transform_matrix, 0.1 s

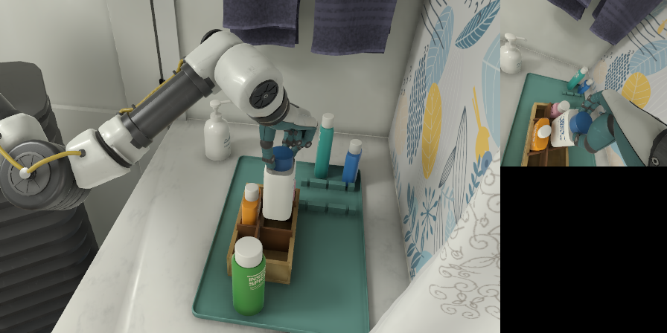R 503 -473 220, 0 0 -100, 92 40 0, 37, tips 15 20 124, 24 72 125, 7 73 125, -10 42 56, -22 42 51. Base. Camera 188 -989 674, 35 70 -62, 90 -44 1
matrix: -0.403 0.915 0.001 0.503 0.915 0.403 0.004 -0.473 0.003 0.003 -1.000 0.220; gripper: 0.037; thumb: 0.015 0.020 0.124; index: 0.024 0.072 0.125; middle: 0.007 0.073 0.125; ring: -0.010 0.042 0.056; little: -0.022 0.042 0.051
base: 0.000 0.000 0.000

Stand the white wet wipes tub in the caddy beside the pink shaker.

matrix: -0.403 0.915 0.001 0.504 0.915 0.403 0.004 -0.475 0.003 0.003 -1.000 0.217; gripper: 0.023; thumb: 0.015 0.031 0.122; index: 0.023 0.066 0.124; middle: 0.006 0.068 0.123; ring: -0.011 0.042 0.056
